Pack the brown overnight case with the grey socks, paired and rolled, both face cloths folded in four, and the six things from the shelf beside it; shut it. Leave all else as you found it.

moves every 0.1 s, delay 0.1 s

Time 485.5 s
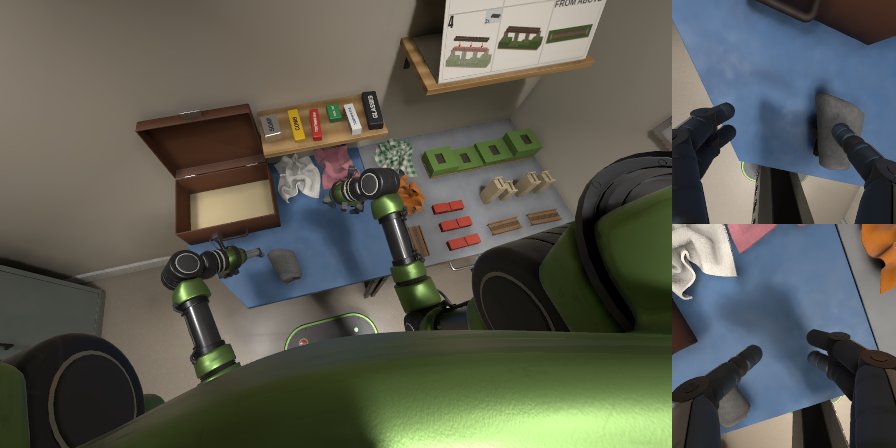C566 R507696353496598520599507487042t500471645i512529646m488530647e553659259 L432712312501598521589489545094t500556646i512445647m488445647e455656215

R504494512500512503500t500503500i500498500 L548510505494499501500
R503494512500512503500t500501500i500498500m500498500 L545511504494500501500t500504500i500496500m500496500
R502494512500512503500t500503499i500498499m500498499 L538513504494500501500
R502494512500512502500t500501500i500497500m500498500 L531515504494500501500
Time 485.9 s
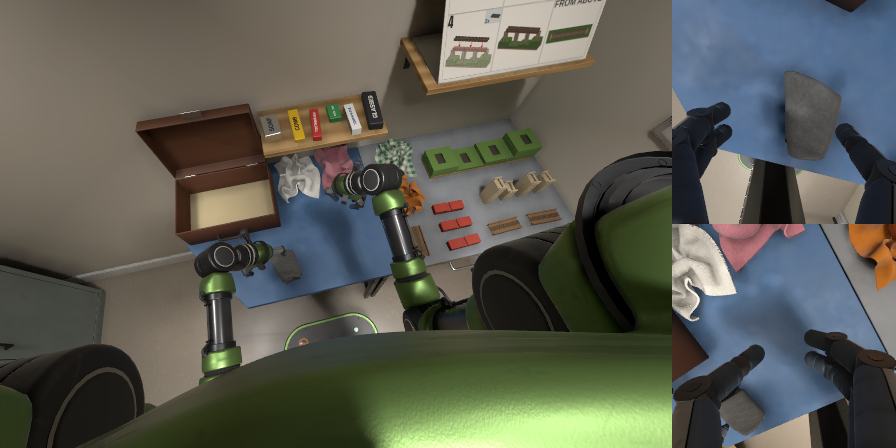C566 R508694358495598520596510474037t500473645i512527646m488527647e552659261 L448715314499599513589495546102t500560646i512441647m488441647e449656214

R502495512500512502500t500503500i500498500 L521519503494500500500
R502495511500511502500t500501501i500498501m500498501 L514523502495500500500
R501495510500511502500t500502500i500499500m500499500 L508529501495500499500
R500495509500510502500t500506498i500496499m500495499 L505533500495500499500
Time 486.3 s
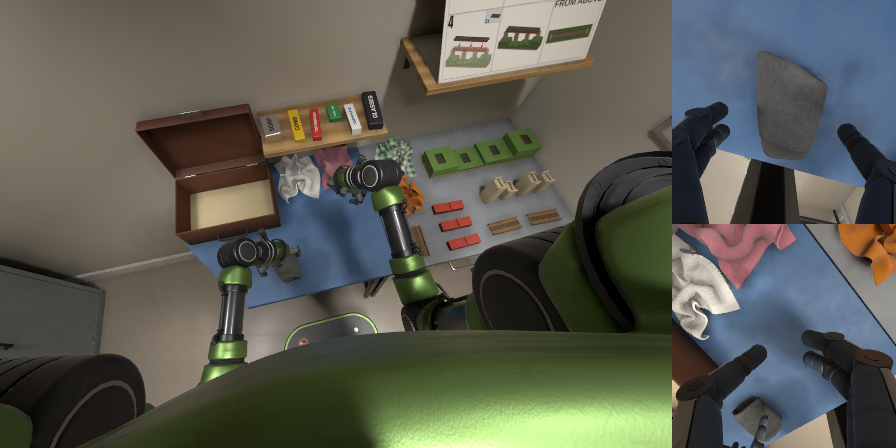C566 R508693362496598520591512461033t500475645i512525646m488525647e551659263 L457722315498600506589499546105t500562646i512440647m488440647e445657218

R499496508500509502500t500501500i500499500m500498500 L503531500496500499500
R499497506500507502500m500499500 L501526500
L501516499499500499500
hold
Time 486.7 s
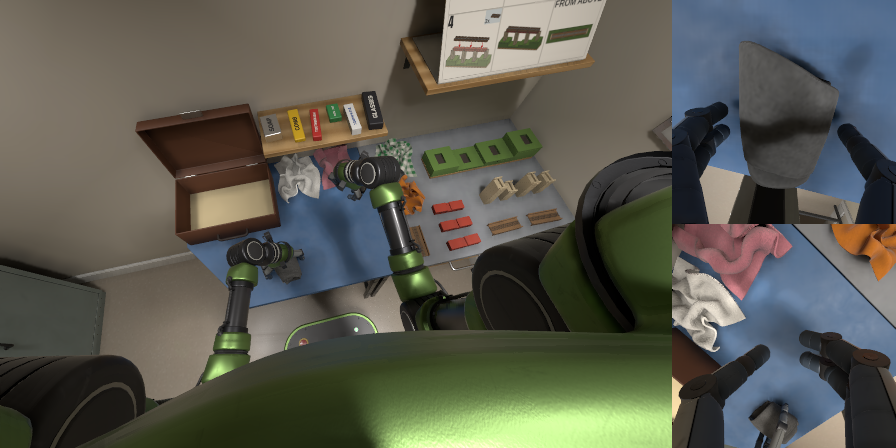C566 R508691365495598520586514451028t500477645i512523646m488522646e551659265 L458733315499600500589500546105t500562646i512440647m488440647e445658222

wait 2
Lt500498500i500502500m500502500
Lt500497500
Lt500498500
Lt500497500i500502500m500502500
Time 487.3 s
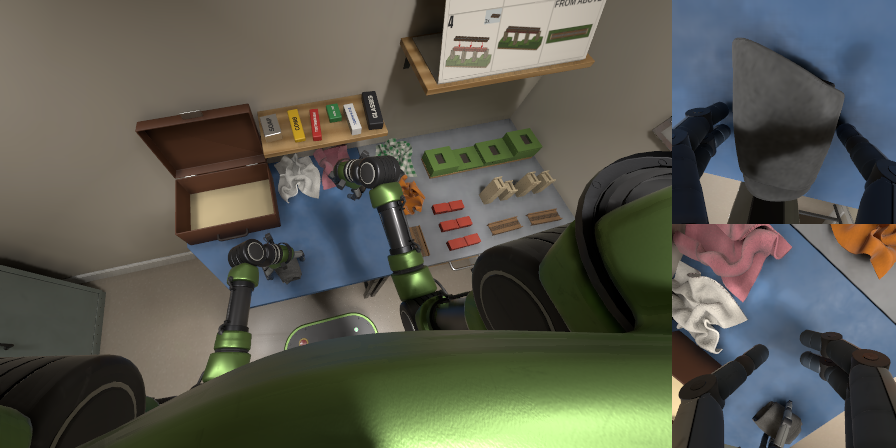C566 R508691366495598521585515450030t500476646i512523647m488523646e551659265 L458734315500600500589500546102t500560646i512441647m488441647e445658223

Lt500497500i500502500m500503500
Li500501500m500502500
Lt500494501i500504501m500505501
Lt500499500i500501500m500501500
Lt500496500i500503500m500503500
Lt500499499i500503499
Lt500501500i500499500m500499500
Lt500496500i500502500m500503500
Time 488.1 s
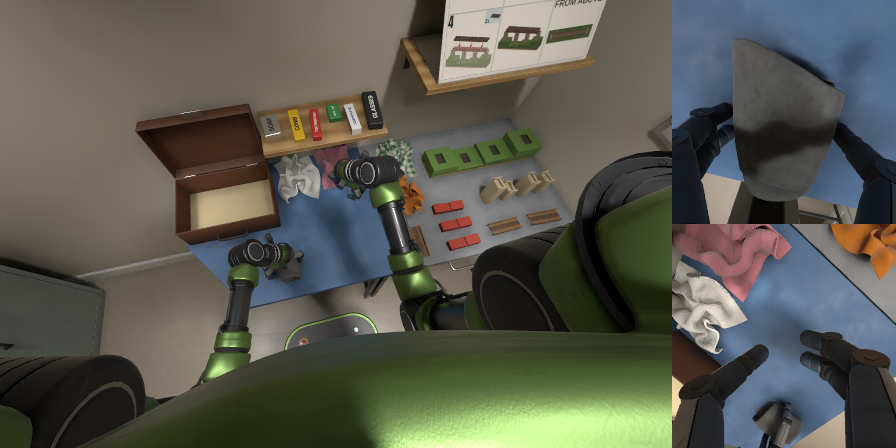C566 R508691366495598521585515450030t500476646i512523647m488523646e551659265 L458734315500600500589500546091t500554645i512446647m488446647e445658223

Lt500498500i500504500m500504500
Lt500497500i500502500m500501500
Lt500494500i500505500m500504500
Lt500499500i500500499m500501500
Lt500496500i500503500m500504500
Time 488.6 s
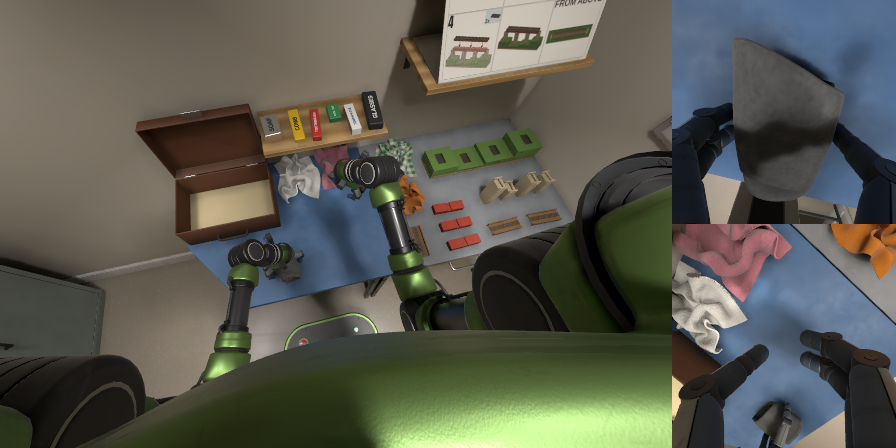C566 R508691366495598521585515450030t500476646i512523647m488523646e551659265 L458734315500600500589500546085t500550646i512448647m488448647e445658223

Lt500500499i500502500
Lt500497500m500501500
Lt500493500i500505500m500504500
Lt500499500i500501500m500500499
Lt500496500i500503500m500503500
Lt500499500i500503500m500503500
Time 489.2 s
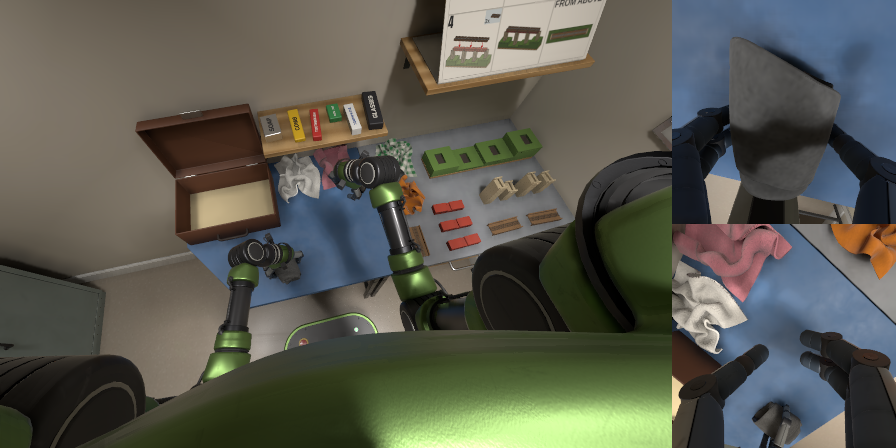C566 R508691366495598521585515450030t500476646i512523647m488523646e551659265 L458734315500600500589500546074t500544645i512453647m488453647e445658223

Lt500498500i500501500m500502500
Lt500494500i500504500m500504500
Lt500499500i500501500m500501500
Lt500496500i500504500m500504500
Lt500492499i500507500m500507500
hold
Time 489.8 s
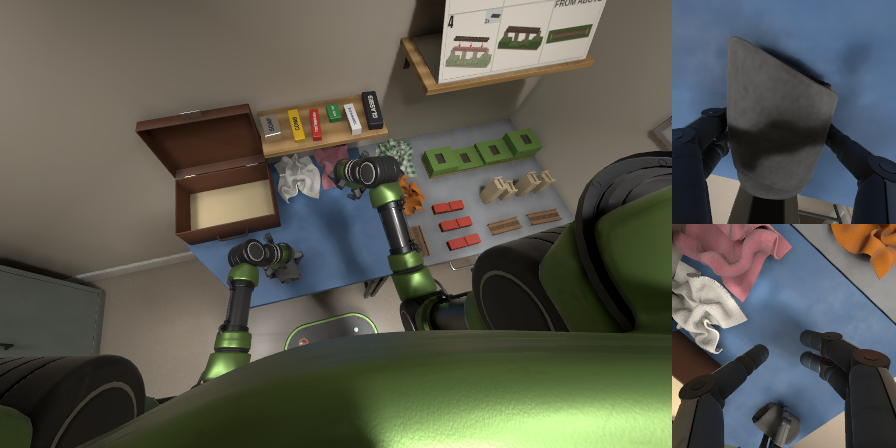C566 R508691366495598521585515450030t500476646i512523647m488523646e551659265 L458734315500600500589500546068t500541645i512456647m488456647e445658223

Lt500492499i500507499m500507499
Lt500493499i500507499m500507499
Lt500493499i500507499m500507499
Lt500493500i500507500m500506500
